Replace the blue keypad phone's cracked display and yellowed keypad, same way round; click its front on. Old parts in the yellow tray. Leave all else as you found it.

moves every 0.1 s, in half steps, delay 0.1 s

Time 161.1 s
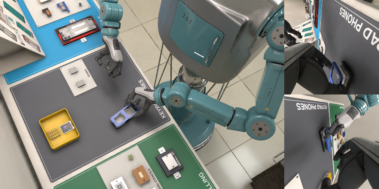C562 R479760412448574458563500423029t516516607i516577608m506544574e473710519 L506778380447574459563502422027t516482624i514425626m506454562e611737353

L500514500t500482497
L500508500
L500506500
L500506500t500487498i502513498
Lt500495499i500504499
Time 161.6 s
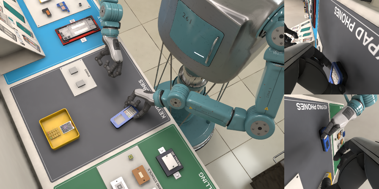C562 R479760412448574458563500423029t516516607i516577608m506544574e473710519 L506781380447574459563502422027t515482624i515425626m506454562e612737353

Lt501500500i500499500
Lt501501500i500499500
Lt501502500i500499500
Lt501502500i500498500
Lt500504500i500495500m500501502
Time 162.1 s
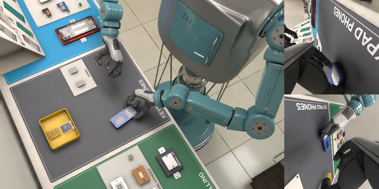C562 R479760412448574458563500423029t516516607i516577608m506544574e473710519 L506781380447574459563502422031t516484624i514423626m506454562e612737353

Lm500502506
Lt500502500i501498500m500502507
Lm500501507
L500496500m500500506
L500484500
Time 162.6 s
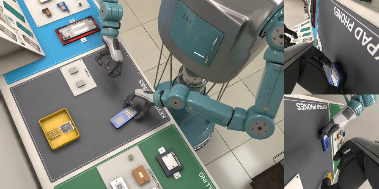C562 R479760412448574458563500423029t516516607i516577608m506544574e473710519 L506781380447574459563502422034t516487624i515419626m506457571e612737353

L497472499501500497500t500499500m500500503
L488474500506500491500
L479482501512500482500
L471492502516500477500
L466496503519500474500
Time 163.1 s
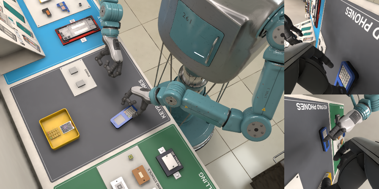C562 R479760412448574458563500423029t516516607i516577608m506544574e473710519 L502776380455582465563501422033t516487624i515419626m506457574e603733350

L466496503520500473500
L468496502521500474500
L472498501518500479500
L478502502512498482500
L488502500
